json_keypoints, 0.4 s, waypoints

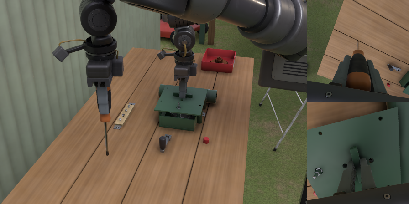R 395 -98 83, 0 0 -100, 8 -100 0, 12. L 451 390 293, 0 0 -100, 30 -95 0, 29. Base. Camera 98 1060 721, 29 -82 -49, -94 -33 -1
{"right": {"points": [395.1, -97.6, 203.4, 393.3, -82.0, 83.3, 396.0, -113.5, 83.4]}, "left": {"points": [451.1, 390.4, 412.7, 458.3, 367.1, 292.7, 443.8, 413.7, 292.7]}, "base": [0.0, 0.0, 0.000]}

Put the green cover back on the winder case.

{"right": {"points": [394.7, -98.3, 197.2, 393.4, -88.0, 77.2, 395.1, -108.2, 77.2]}, "left": {"points": [450.8, 390.2, 413.2, 453.8, 380.5, 293.2, 447.7, 399.9, 293.2]}}
